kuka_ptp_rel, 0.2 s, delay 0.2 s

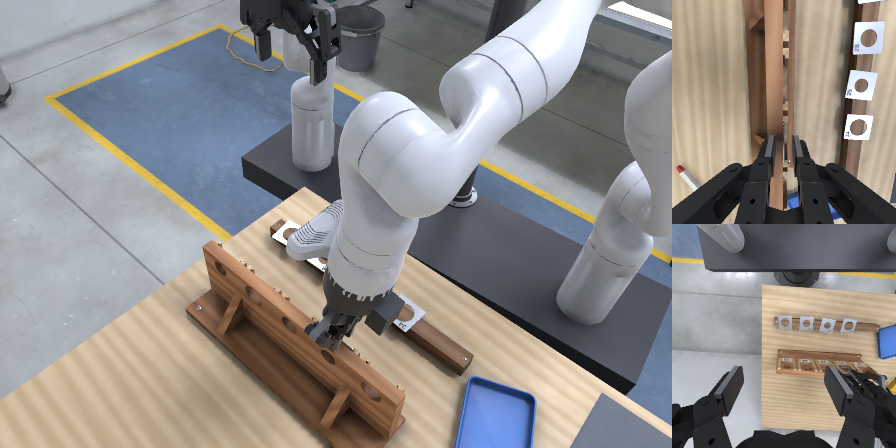R joints 30 7 -5 71 1 102 145, 354 -128 350, 0 0 -100, 0 100 0, 85. L joints 27 29 9 79 -13 70 79, 524 97 142, -1 -15 -99, -100 7 0, 19. Camera 831 300 719, -56 -40 -73, -61 79 4

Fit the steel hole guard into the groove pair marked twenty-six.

L: GRIP(0.0)
